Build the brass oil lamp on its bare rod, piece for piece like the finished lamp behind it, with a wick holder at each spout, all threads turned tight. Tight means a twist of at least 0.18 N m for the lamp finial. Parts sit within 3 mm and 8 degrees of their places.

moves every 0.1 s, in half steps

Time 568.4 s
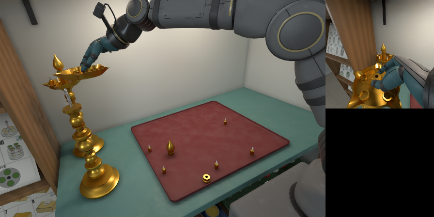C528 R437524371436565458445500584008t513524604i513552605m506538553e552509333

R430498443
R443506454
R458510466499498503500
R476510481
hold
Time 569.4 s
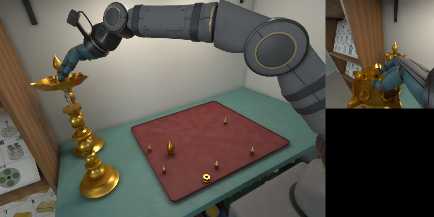C528 R426526364437564456443500582008t513524604i513552605m506538553e543514333

hold
R504500500506500499500
R504504498512500498500
R505506497515500499500
R504506498511500499500
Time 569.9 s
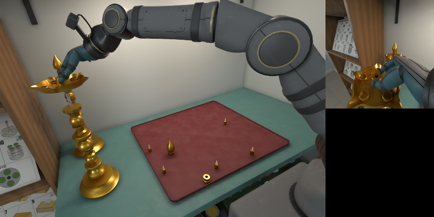C528 R426528363438567460443496582008t513524604i513552605m506538553e543514332

R504506500
R503506501
R503508501
R503510501
R505512502
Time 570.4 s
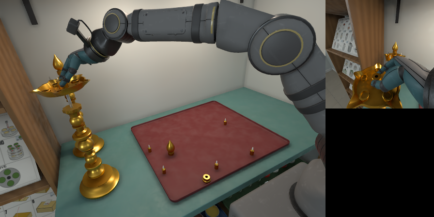C528 R426530363438568461443495582008t513524604i513552605m506538553e544513331

R505512502
R504510503
R503510501
R503508501
hold
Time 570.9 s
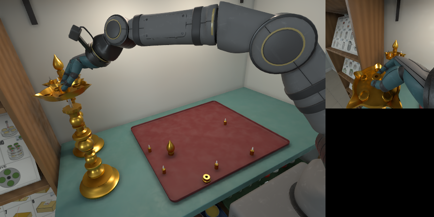C528 R426533363438568461443495582008t513524604i513552605m506538553e544513331

hold
hold
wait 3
R505494502
hold
hold
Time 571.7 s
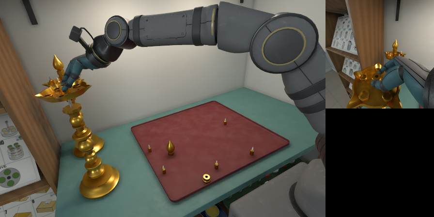C528 R427533363438568461443495582008t513524604i513552605m506538553e545513331

hold
R504514503
R504530503
R504542503
R505540502
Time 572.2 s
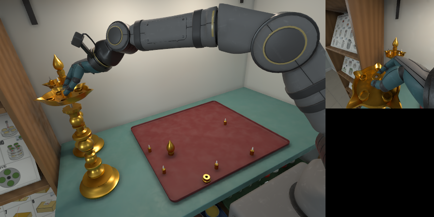C528 R427537363438568461443495582008t513524604i513552605m506538553e545512331

R504532500
R504526500
hold
hold
hold
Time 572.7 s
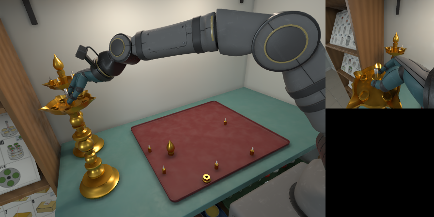C528 R427542363438568461443495582008t513524604i513552605m506538553e545512332

hold
R503500501t502520493i504480492
Rt500507498i501493498
Rt500499500i499500500
Rt500499500i496501500
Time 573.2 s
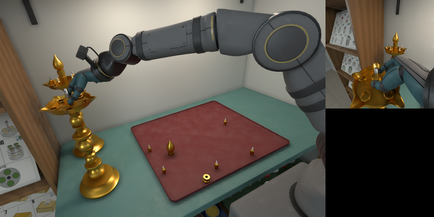C528 R427542363438568461443495582011t513523604i514555606m506538553e545512332

Rt501498500i499501500
Rt501498500i499501499
Rt501495500i499504499m500500501
Rt500497500i499505499m500499505
Rm500500505
Ri500501500m500500505
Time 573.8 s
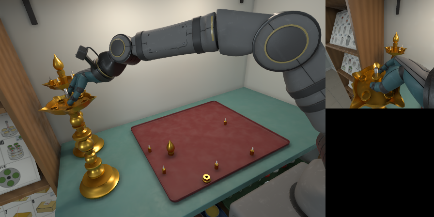C528 R427542363438568461443495582017t513519604i513560605m506537557e545512332

Rm500500505
hold
R505494504m500500502
R516478512m500500501
R531458524
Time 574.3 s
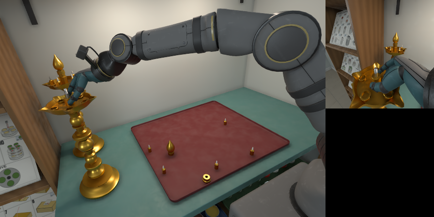C528 R427542363438568461443495582017t513518604i513560605m506537561e546512332

R557450542500498500500
R580456559501496497500
R598488574502492495500
R605518584502490495500
R610544588503488494500
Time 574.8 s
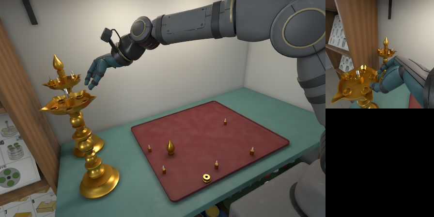C528 R441537374440569459440496580017t513518604i513560605m506537562e555508335

R612556591503486494500
R612562591502488492500
R612564591502490492500
R612564591502494492500
R614564590503496494500
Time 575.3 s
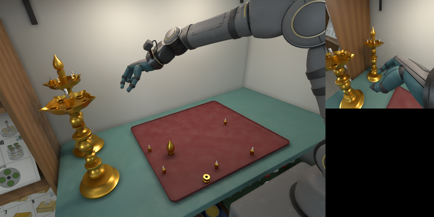C528 R463548391447573457435497576017t513518604i513560605m506537562e564506340

R615564592503498494500
R614564590503502494500
R614564590502504495500
R614564590503506494500
R614564590502508495500e518516533
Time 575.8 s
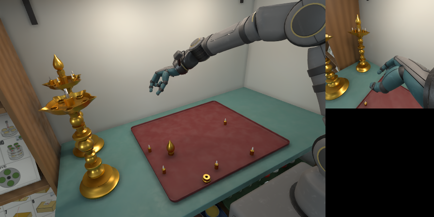C528 R485561408449575459435498576017t513518604i513560605m506537562e570508346

R613564589503510494500
R613564589502512495500
R614564586502512495500
R618566581502514495500
R621566575502514495500
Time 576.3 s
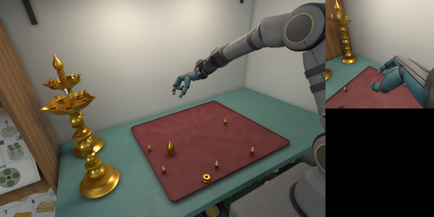C528 R507573425449578463441499581017t513518604i513560605m506537562e574512353

R625566566502516495500
R631566560502516495500
R634566549502516495500
R637566541503516496500
R638566531503516496500
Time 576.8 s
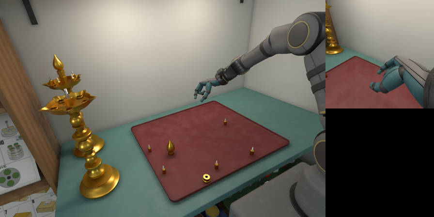C528 R531586436448580470450500586017t513518604i513560605m506537562e581516359

R642566525503516496500
R643564519502516495500
R639566517502514495500
R626574513500512496500
R602582508501510497500
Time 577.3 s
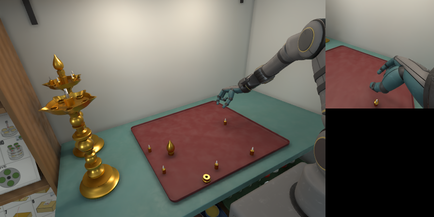C528 R558599440447582476458500591017t513518604i513560605m506537562e591520363

R565582503
R530576497
R507552496
R499530498
hold
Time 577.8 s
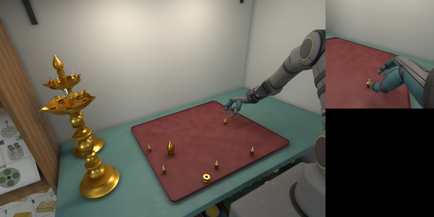C528 R566612440447582478461500592017t513518604i513560605m506537562e595527367

hold
R500500500
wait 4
R497500499
hold
hold
hold
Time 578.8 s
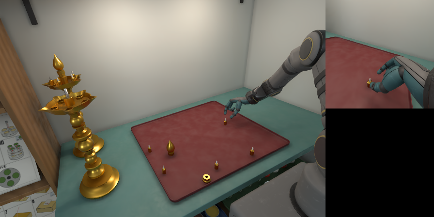C528 R566613440447582478461500592017t513518604i513560605m506537562e595527367

hold
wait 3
R492518498
R484536493
R478550489
R479548491
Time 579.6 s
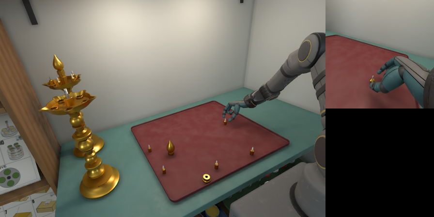C528 R564618439447582478461500592017t513518604i513560605m506537562e595528368

R485534494
R491518496
hold
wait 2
Rt499502500i500498500
Rt499504500i500496500
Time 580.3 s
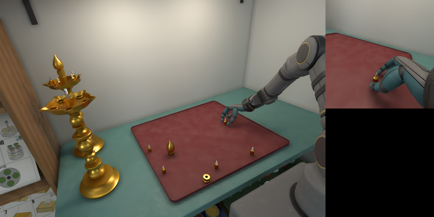C528 R562621438447582478461500592017t513519604i513559605m506537562e596530369

Rt500504500
Rt500504500i500496500
Rt500504500i500496500
Rt500504500i500496500
Ri500496500
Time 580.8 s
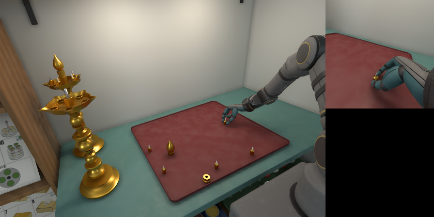C528 R562621438447582478461500592008t513525604i513553605m506537562e596530369

Rt500504500i500496500
Rt500504500i501496500
Rt500502500
Rt500503499i500496499
Rt501506498i501494498m500500498
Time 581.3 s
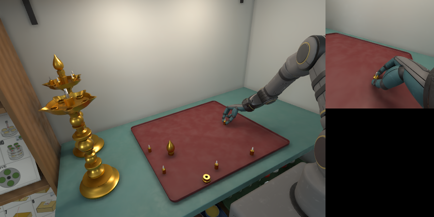C528 R562621438447582478461500592004t513527605i513551606m506537562e596530369

R500496500m500500497
R500474500t500507498i501493498
R498448501m500500497
R490418499
R477400496m500500497
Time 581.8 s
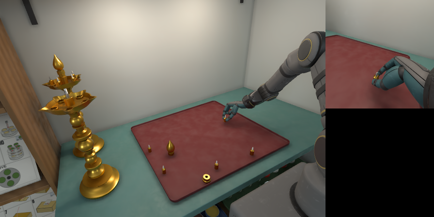C528 R562615438447582478461500592003t513528604i513550605m506537558e595527367

R453392489
R427392483
R403396478t501507498m500500498
R392398475
R387402473
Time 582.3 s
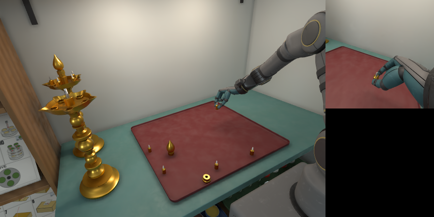C528 R548595435447582478461500592003t513528604i513550605m506537555e587515358

R385402474
R385404474
R385404474
R385404474
R386402476
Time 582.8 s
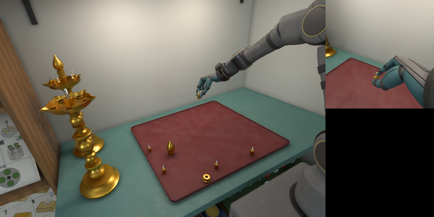C528 R526577430447582478461500592003t513528604i513550605m506537554e579508348

R386402476
R386404476
R388404475
R391408476
R403418478
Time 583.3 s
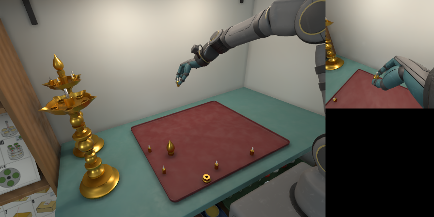C528 R504558426447582477461500592003t513528604i513550605m506537554e573506343

R420432483
R448454488
hold
hold
hold
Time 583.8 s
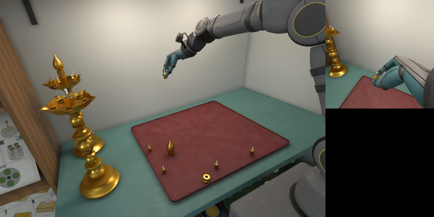C528 R494549423447582477461500592003t513528604i513550605m506537554e569506343

hold
hold
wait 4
R501500502 B500504500
B499515500
B497527501
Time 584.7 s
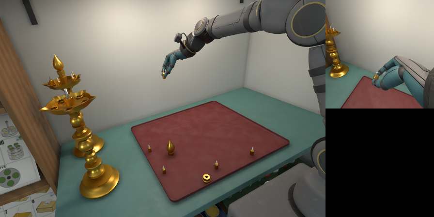C528 R491549422447582477461500592003t513528604i513550605m506537554e567506342

B497531501
B498521500
hold
hold
hold
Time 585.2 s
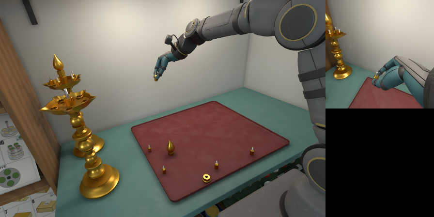C528 R485549418447582477461500592003t513528604i513550605m506537554e560506337

hold
hold
hold
R500496500
R482484492500498500500
R459466479500496500500
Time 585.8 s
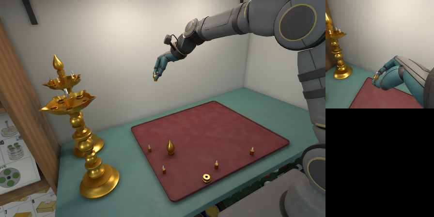C528 R484549418447582477461500592003t513528604i513550605m506537554e560506337

R431444465500490500500
R410428453500486500500
R396420443500484500500
R390420433500484500500
R389426419500486500500
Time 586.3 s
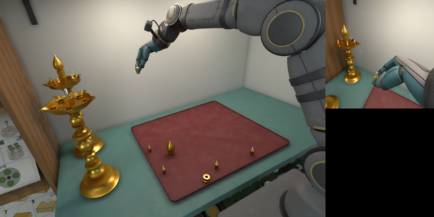C528 R468537409450582473453500588003t513528604i513550605m506537554e553509338

R393436408501488502500
R397448397
R403460387
R407472377
R413480372500502500500
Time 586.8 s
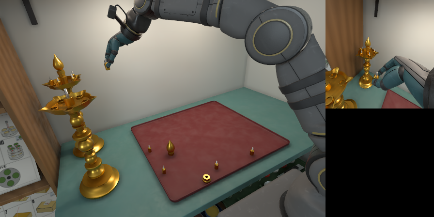C528 R447527390451582471449500586003t513528604i513550605m506537554e545510334

R417488374498506501500t502506499
R419492382498510501500
R424496400501512502500
R429500416501512502500
R433504432501512502500
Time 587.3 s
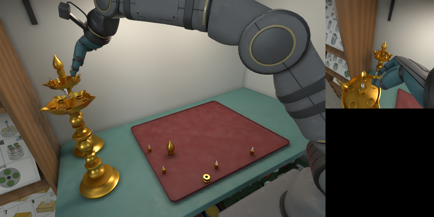C528 R431526368449582473454500589003t514527605i513550605m506537554e537512326

R435510440500512500500
R440520449500510500500
R449532457500510500500
R464544472
R480552484
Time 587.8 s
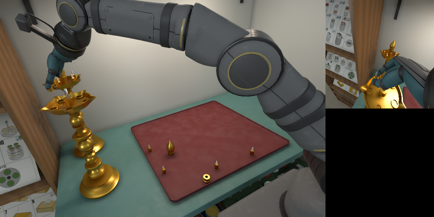C528 R420530358448582477460500592003t514527605i513550605m506537554e528518323

R491556491t500507498
R496554497
R499538498
hold
hold
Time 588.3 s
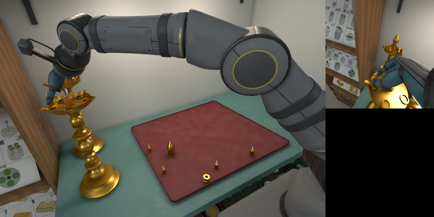C528 R418539357447582477461500592003t514527605i513550605m506537554e529516321

hold
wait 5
R503500501
R508504498
R511506496
R511506499t499507498i501493498
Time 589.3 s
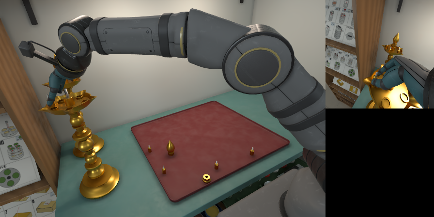C528 R419540357447582477461500592003t514527605i513550605m506537554e530516321

R509506500
R505506502
R503506501
R501508502
R501508502
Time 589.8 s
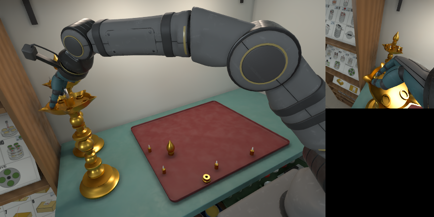C528 R419541356447582477461500592003t513528605i513550605m506537554e531515320

hold
hold
hold
Rt500504499i501496499
Rt500501500i500499500
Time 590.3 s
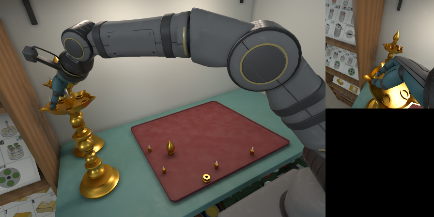C528 R419542356447582477461500592003t513527605i513550606m506537554e531515320

Rt500499500i500501500
Rt500498500i500501500
Rt500498500i500502500
Rt500497500i500503500
Rt500493500i500508500m500500502
Rm500498503
Rm500498504
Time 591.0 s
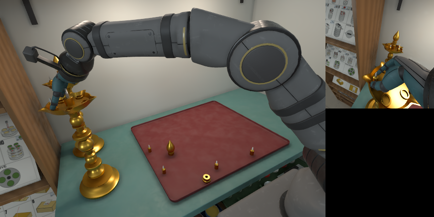C528 R419542357447582477461500592014t513521605i513558606m506536557e531515320

Rt500497500i499502500m499500505
Rt500497500m499501505
hold
R503500501
Rt500497500
